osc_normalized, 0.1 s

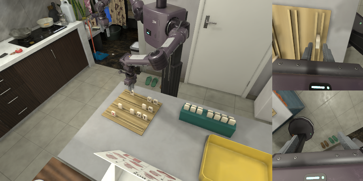R 354 -372 389, 0 0 -100, 0 -100 0, 110. L 396 71 83, 0 0 -100, -91 -42 0, 28. Base. Camera 826 894 943, -36 -63 -69, -83 55 -6

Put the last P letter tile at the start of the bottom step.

[0.000, 0.000, 0.000, 0.000, 0.000, 0.000, -1.00, 0.005, 0.003, -0.041, 0.000, 0.000, 0.000, 0.49, 0.000, 0.000, 0.000]
